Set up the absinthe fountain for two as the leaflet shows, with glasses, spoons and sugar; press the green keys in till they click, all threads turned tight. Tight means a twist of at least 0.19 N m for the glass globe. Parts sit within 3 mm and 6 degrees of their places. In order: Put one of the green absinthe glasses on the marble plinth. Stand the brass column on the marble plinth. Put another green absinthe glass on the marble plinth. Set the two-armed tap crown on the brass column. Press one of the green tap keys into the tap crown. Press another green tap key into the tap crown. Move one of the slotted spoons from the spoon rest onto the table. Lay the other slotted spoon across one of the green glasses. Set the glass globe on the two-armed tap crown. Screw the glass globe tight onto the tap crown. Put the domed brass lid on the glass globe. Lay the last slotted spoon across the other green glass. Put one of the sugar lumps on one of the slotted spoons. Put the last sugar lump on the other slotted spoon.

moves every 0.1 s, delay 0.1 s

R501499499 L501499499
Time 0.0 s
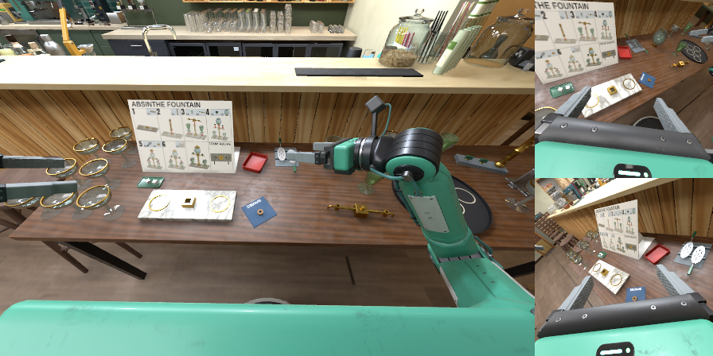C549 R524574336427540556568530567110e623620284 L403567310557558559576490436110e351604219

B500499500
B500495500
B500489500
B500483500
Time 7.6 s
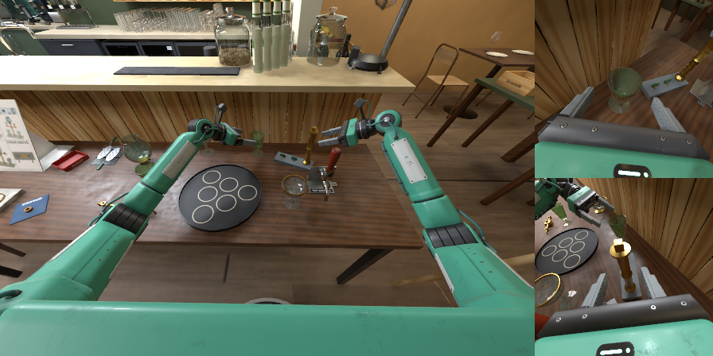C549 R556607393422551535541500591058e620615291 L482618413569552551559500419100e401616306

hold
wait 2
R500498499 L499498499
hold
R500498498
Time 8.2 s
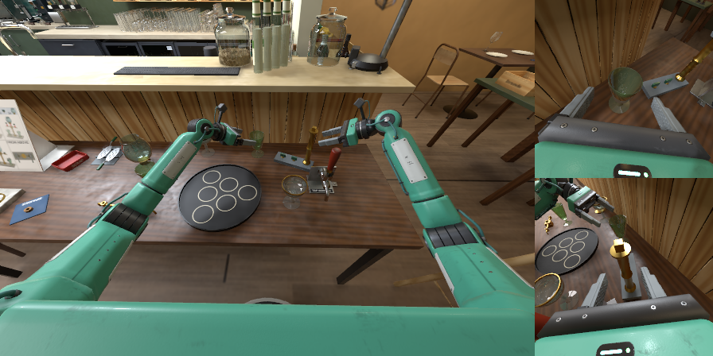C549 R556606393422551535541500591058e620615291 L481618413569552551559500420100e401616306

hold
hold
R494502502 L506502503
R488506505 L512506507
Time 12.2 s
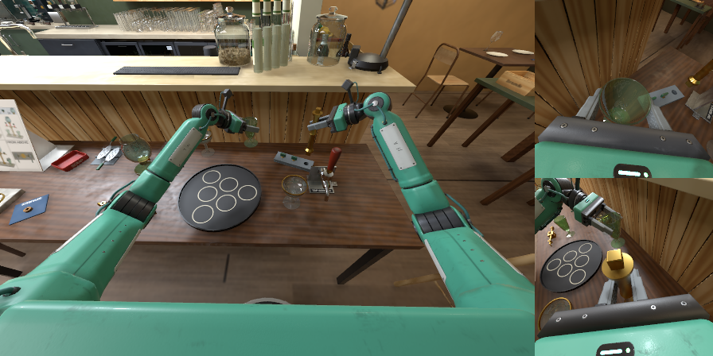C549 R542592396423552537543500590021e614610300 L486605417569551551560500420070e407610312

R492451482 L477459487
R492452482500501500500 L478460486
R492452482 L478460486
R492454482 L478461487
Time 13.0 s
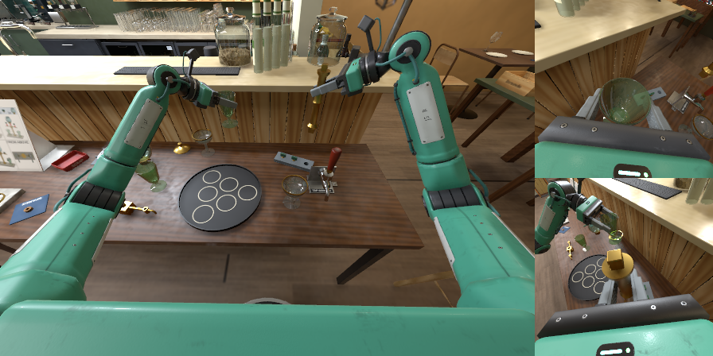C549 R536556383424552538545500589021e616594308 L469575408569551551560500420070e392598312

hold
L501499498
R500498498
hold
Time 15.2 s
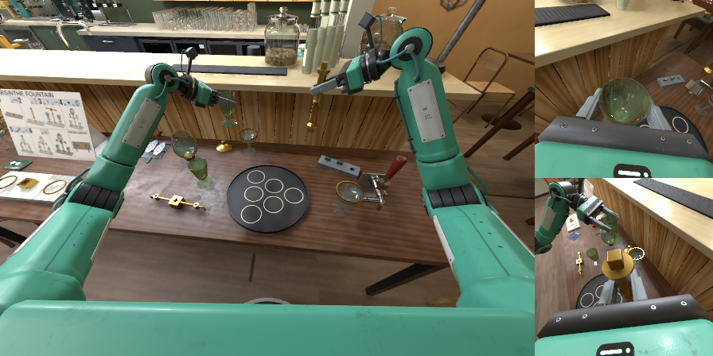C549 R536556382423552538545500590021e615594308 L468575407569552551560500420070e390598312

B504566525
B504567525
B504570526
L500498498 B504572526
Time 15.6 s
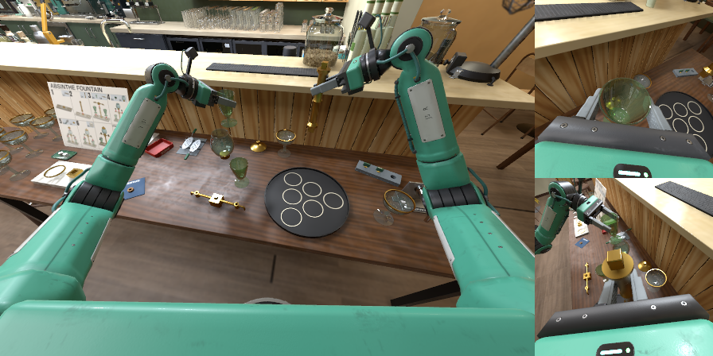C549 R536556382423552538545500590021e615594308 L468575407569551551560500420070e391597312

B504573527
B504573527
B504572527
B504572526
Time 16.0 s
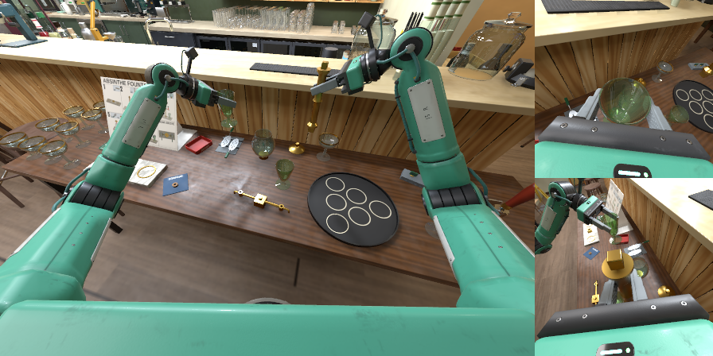C549 R536556382423552538545500590021e616594308 L469575407569551551560500420070e391598312

B504570526
B504567525
B503564524
B503562522
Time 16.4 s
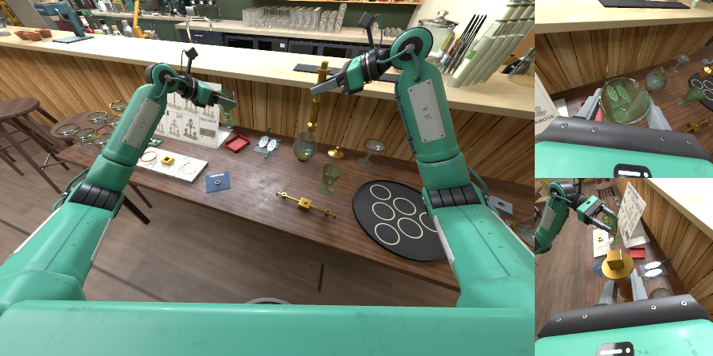C549 R536556382424552538545500590021e616594308 L469575407569551551560500420070e392597312

B503559521
B504555520
B503549519
B503545517
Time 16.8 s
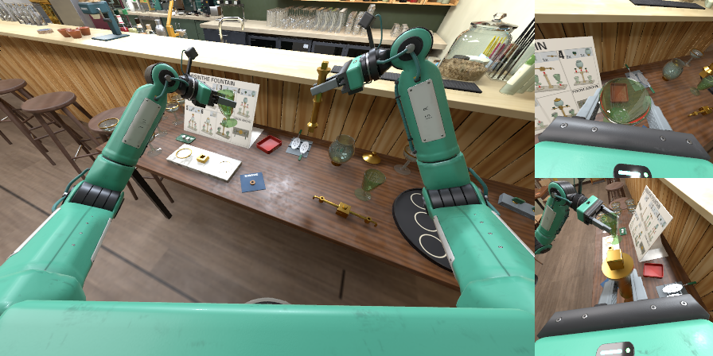C549 R536555382424552538545500590021e616594308 L469575407569551551560500420070e392598312

B503539515
B503534512
R502499498 B502529510
B501523508
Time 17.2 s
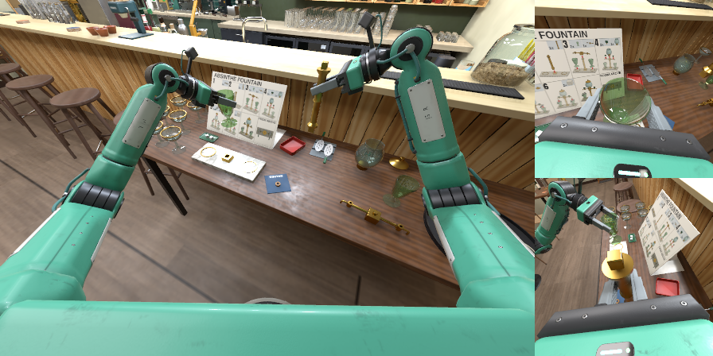C549 R536555382424552538545500589021e616594308 L469575407569551551560500420070e392598312

B501516506
B501510504
hold
hold
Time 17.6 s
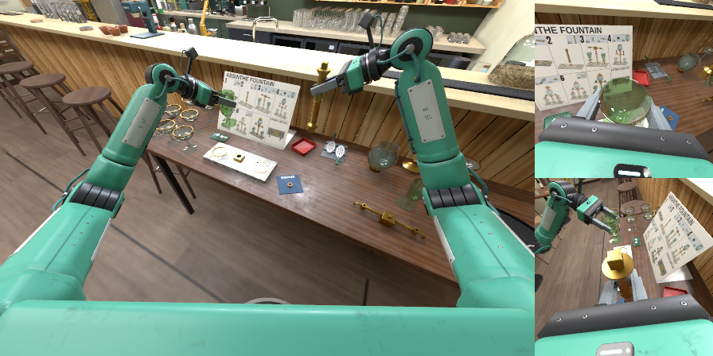C549 R536556382424552538545500589021e616594308 L469575407569551551560500420070e392598312

hold
hold
hold
hold
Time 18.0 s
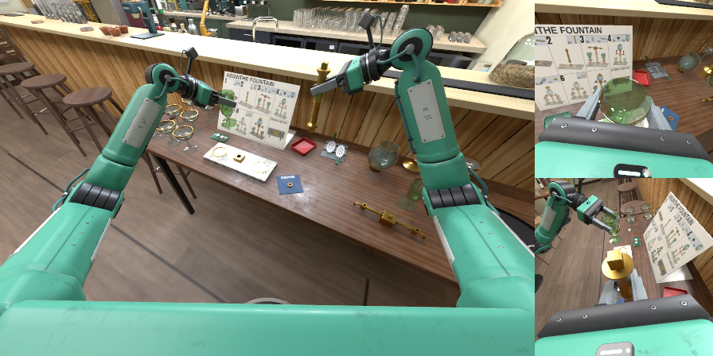C549 R536556382423552538545500590021e615594308 L469575407569551551560500420070e391598312

hold
hold
R490507501 L491506499500499500500
R478516505 L480515499500497500500
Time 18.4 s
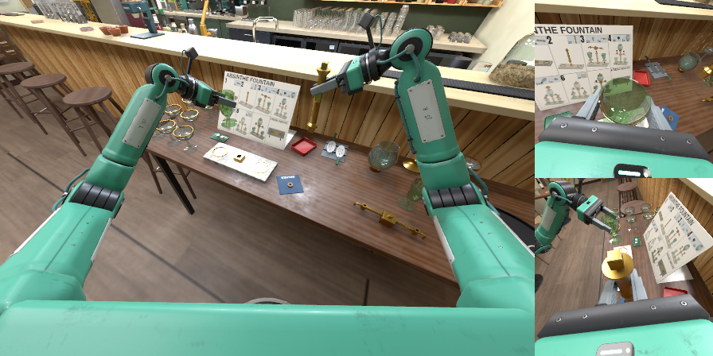C549 R536556382423552538545500589021e615594308 L468575408569551551560500420070e391598312

R467524508 L470524499500495500500
R463526509500501500500 L466528499500495500500
R461529509 L464530499500494500500
R460531509 L463530499500494500500
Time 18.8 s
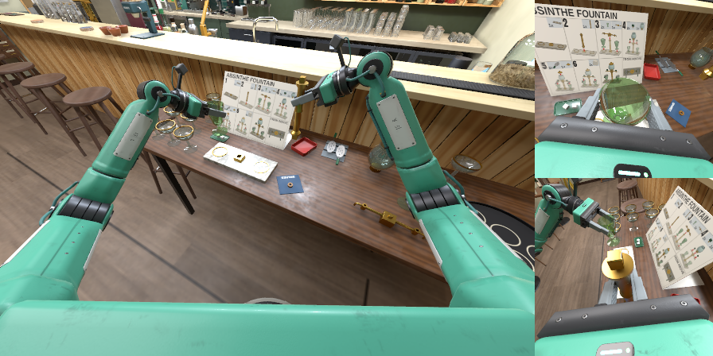C549 R522567387424552539545500589021e609598310 L455587408565552556565500424070e385602305

R460531510500501500500 L465529499500494500500
R461530510e470516504 L467527499500495500500
R460531510501501501500 L471523499500495500500
R460531510 L478518499500496500500
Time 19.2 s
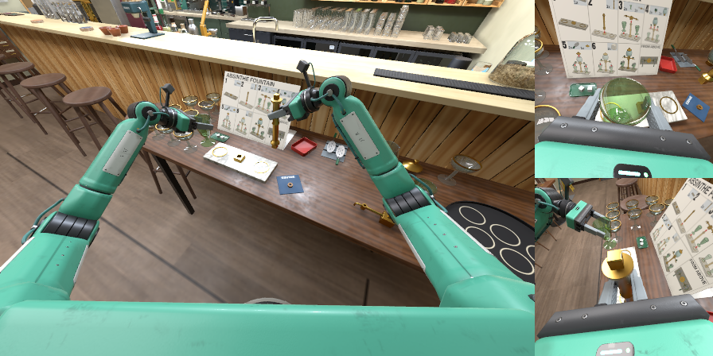C549 R504582392424552539546500589021e598605312 L440600408560551561571500430070e377607295

R462530509500501500500 L488510499
R464528509
R469523508500501500500
R476518506
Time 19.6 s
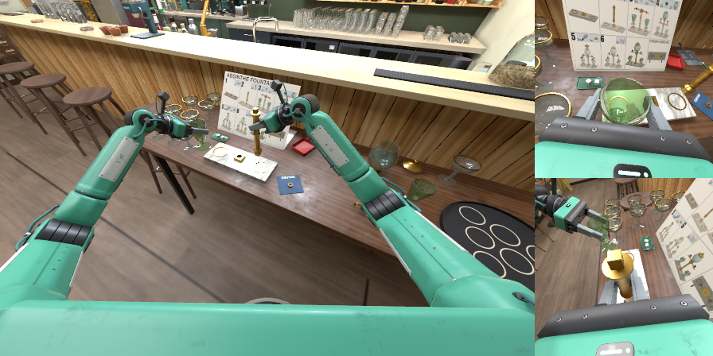C549 R487595397424552540547500588021e586610314 L436604408559551562573499432070e375609291

R487509502
hold
hold
hold
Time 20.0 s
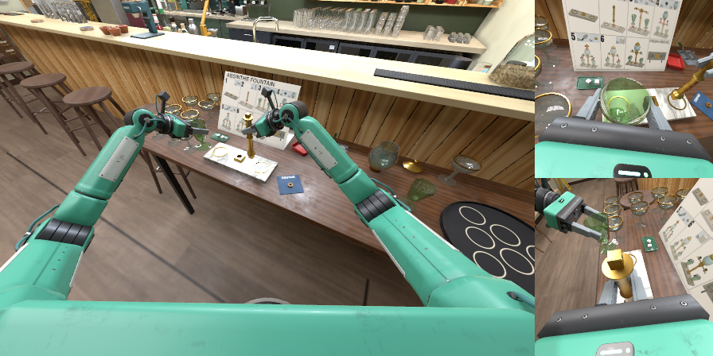C549 R482599398425552540547500588021e580611314 L436604408559552562573499432070e375609291

hold
hold
R502498499
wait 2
R501498499
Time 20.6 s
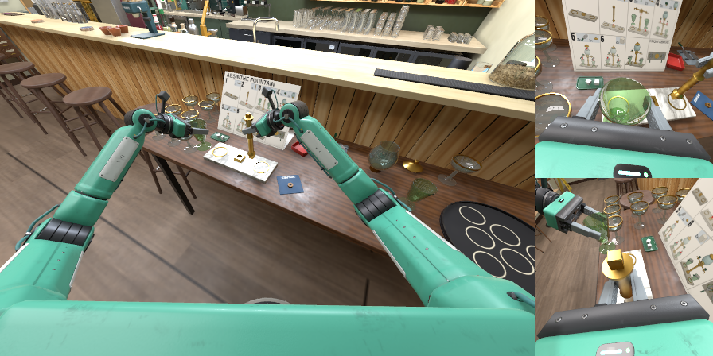C549 R482599398425552540547500588021e580611314 L436604408559552562573499432070e375609291

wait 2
R494499503
R487501507
R480503510
R477503512 L501498498501500500500
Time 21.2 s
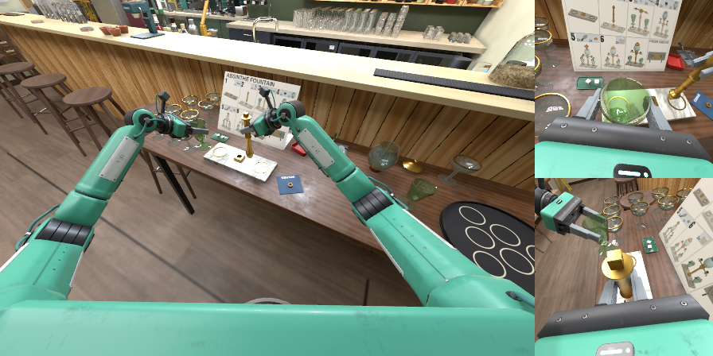C549 R479600400424552540547500588021e577610315 L436604408559552562573499432070e375609292

R479504512 L501498498
R483505509
R487504507
R492503504
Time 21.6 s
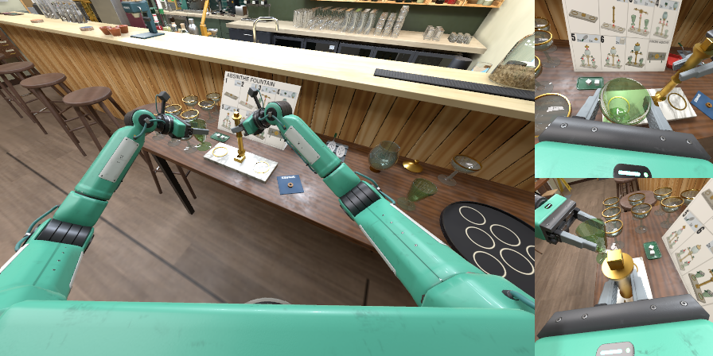C549 R470603406424552540547500588021e568607318 L436604408559551563573500432070e375609291

R497501501
hold
hold
hold
hold
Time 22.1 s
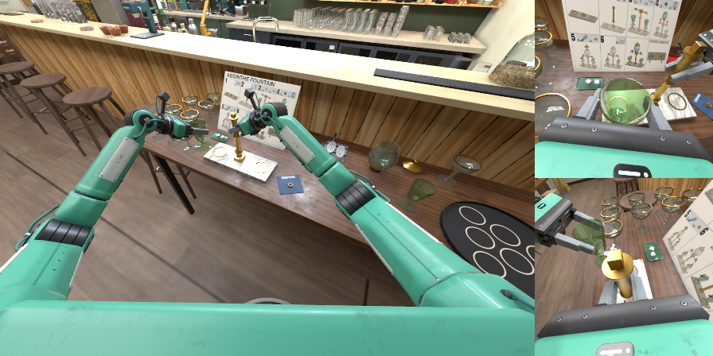C549 R467604408425552540547500588021e566606318 L436604408559551563573500432070e375609291

R502499497
R502501497
R501502498
R501503499
R501504499
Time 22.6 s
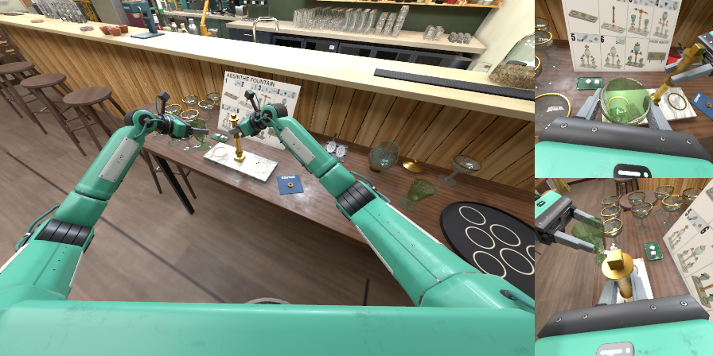C549 R467605407424552540547500588021e566607318 L436604408559551563573500432070e375609291

R502504499
R501503498
R501503498
R501503499
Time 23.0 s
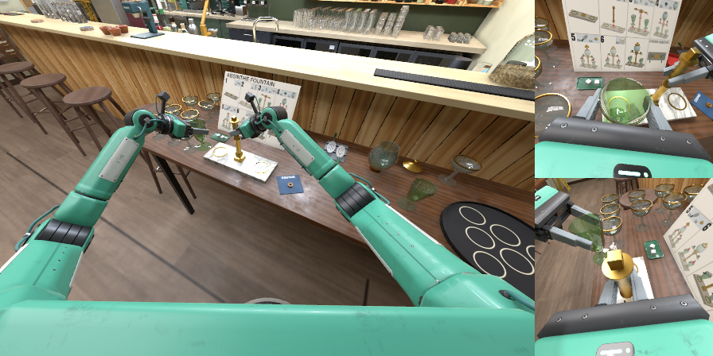C549 R467608407424552540547500588021e566608317 L436604408559551563573500432070e375609291

R502501499
R501500498
hold
R501499499
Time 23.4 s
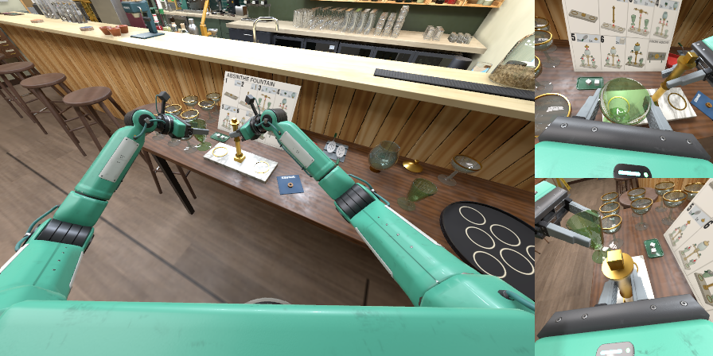C549 R467610407424552540547500588021e566609317 L436604408559551563573500432070e375609291

R501499499
R501500499
hold
R502500498
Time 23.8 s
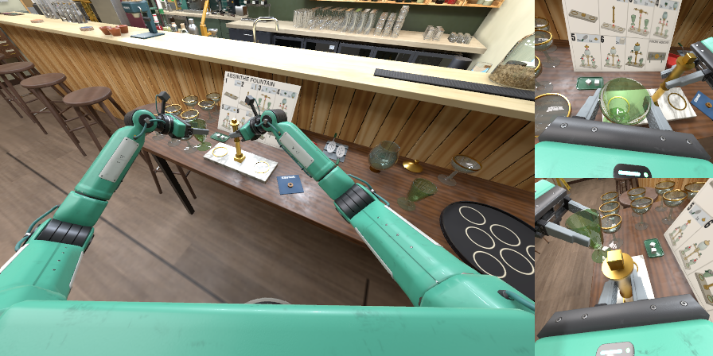C549 R467610407424552540547500588021e566609317 L436604408559551563573500432070e375609291

hold
R502500498
R501501499
R501501499500500500500
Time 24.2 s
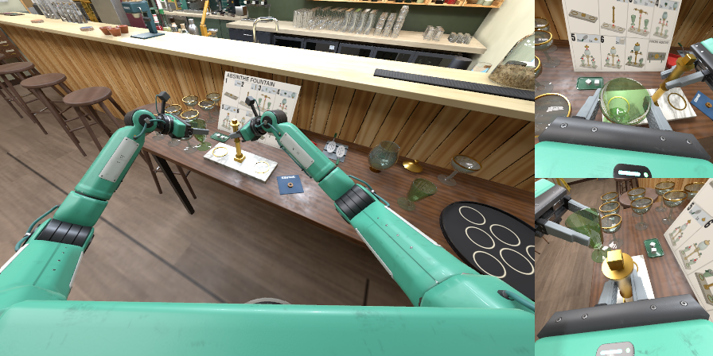C549 R467610407424551540547500588021e566609317 L436604408559551563573500432070e375609291

R501502499e495503499
R501503499
R501498499
hold
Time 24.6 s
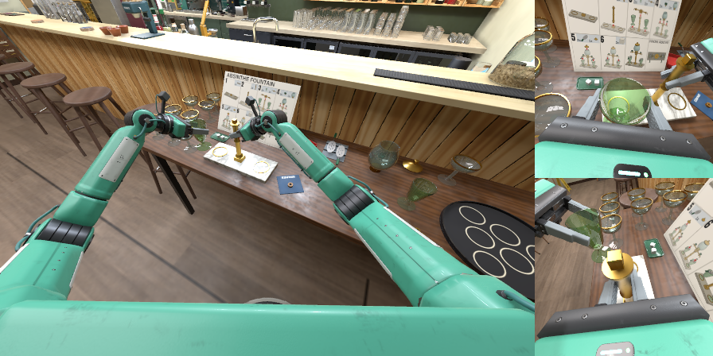C549 R467610408424551541547500588021e566610317 L436604409559551563573500432070e375609292

hold
hold
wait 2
R501499499500500500536
hold
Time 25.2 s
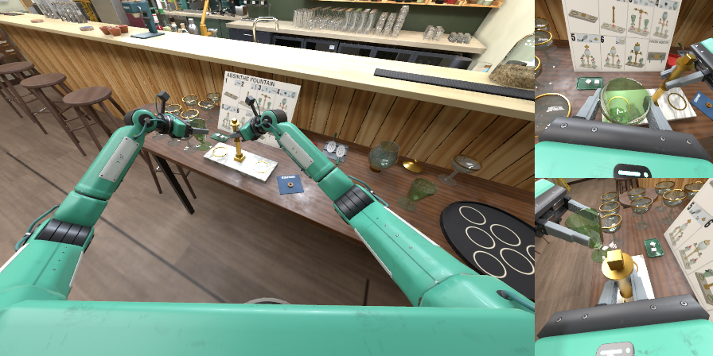C549 R467610407424552540547500588021e566610316 L436604408559551563573500432070e375609291

hold
hold
R501498498
R508494495
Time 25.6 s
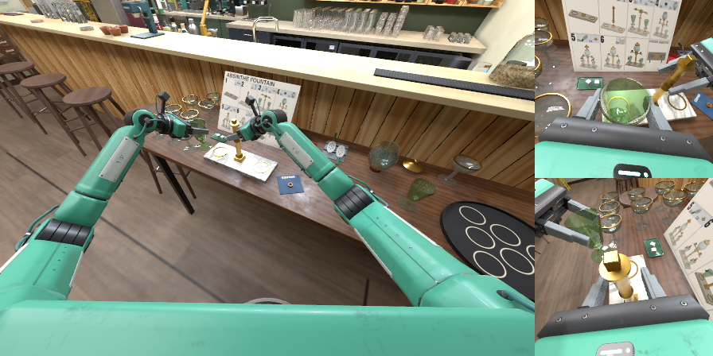C549 R467610407424552540547500588057e565610317 L436604408559551563573500432070e375609291

R517489490
R526483486
R533480483500501499540
R539480481499502498540
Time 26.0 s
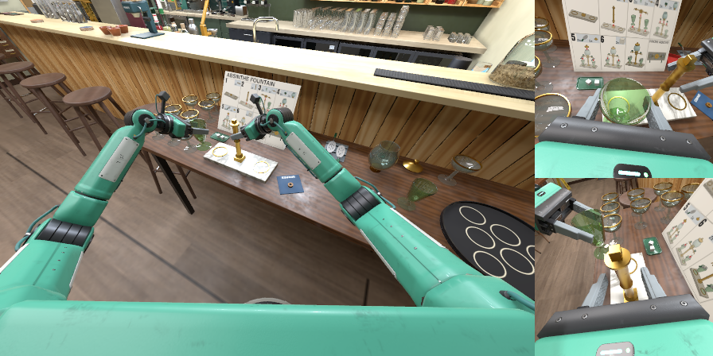C549 R473606404424552540547500588057e572611315 L436604408559551563573500432070e375609291

R542481479499503498530
R545484478498504498500
R548487478498505497500
R548488478498505497500
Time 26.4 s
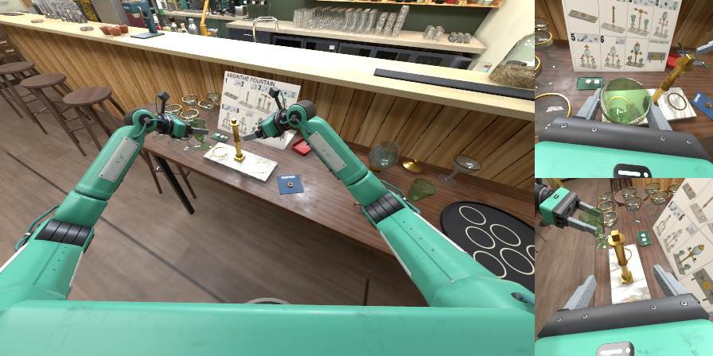C549 R491598395428555543552500586099e588611312 L436604408559551563573500432070e375609291

R547489479498504498500
R549490478498504498500
R550491478498505498500e536500480
R551492477499505498500e535500478
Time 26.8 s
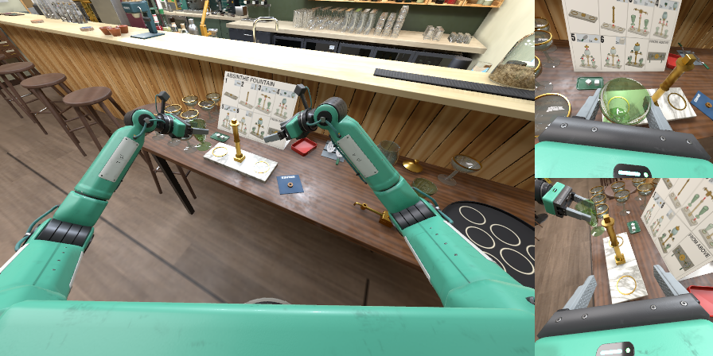C549 R512594386434558547558500582099e605611305 L436604408559551563573500432070e375609291

R550493477499505498500
R551494478499505499500
R551495478499505499500
R550496478498505499500
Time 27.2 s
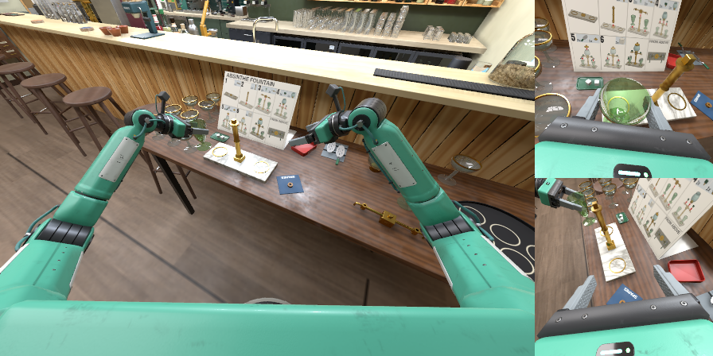C549 R533591376439560551564499577099e621610294 L436604409559551563573500432070e375609291

R550497478498505499500
R550498479499505499500
R551499479499505499500
R549500479499506499500
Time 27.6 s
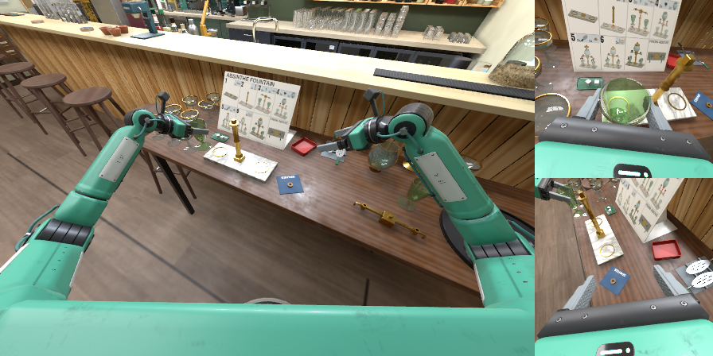C549 R555590367444562555570500571099e638607278 L436604409559551563573500432070e375609292

R550501478499506499500e529487454
R550503478499506500500
R551504478499506500500
R547505480500506499500
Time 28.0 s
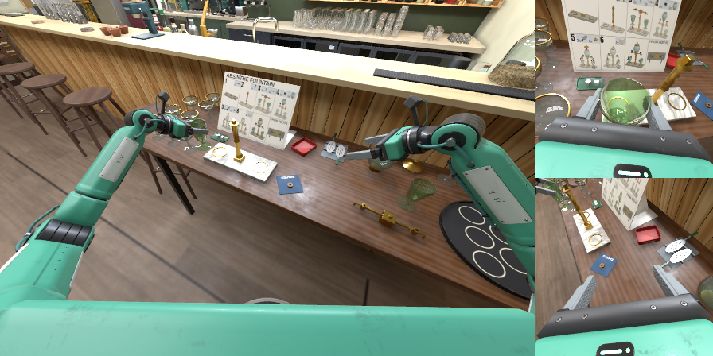C549 R577591357449563559576500565099e651600258 L436604409559551563573500432070e375609292

R541505483500506499500
R538506484500506500500e504501465
R543508482500506500500e493526467
R547512480499507500500e488534467
